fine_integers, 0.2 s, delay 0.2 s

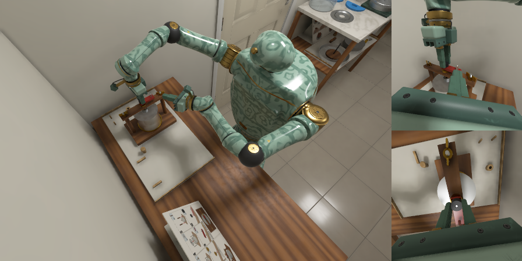R 565 -340 242, 0 0 -100, 6 -100 0, 24. L 469 -263 267, 49 -86 -14, -86 -45 -24, 0. Base. Camera 710 313 1004, -28 -40 -87, -79 61 -2
56492,-34021,24190,-31388,-886,-37,2393,46927,-26271,26706,16325,-12373,16407,0,0,0,0

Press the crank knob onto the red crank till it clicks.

56463,-33962,24244,-31372,-888,-27,3593,46906,-26272,26707,16321,-12374,16406,0,9,-24,-6
